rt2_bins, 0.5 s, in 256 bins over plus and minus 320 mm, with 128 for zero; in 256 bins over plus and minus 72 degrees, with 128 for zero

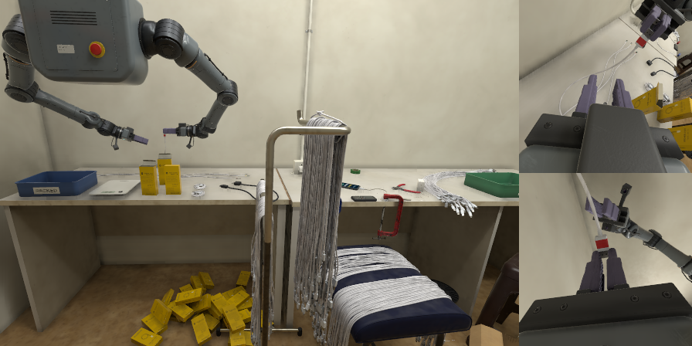R 511 -58 271, 0 100 0, -100 0 0, 11. L 514 63 208, 27 -88 -38, -88 -39 28, 28. Base. Camera -985 -529 440, 96 -5 -27, -4 -100 2

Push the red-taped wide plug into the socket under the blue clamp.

0 128 128 128 128 128 128 255 127 105 135 85 90 109 180 128 128 128
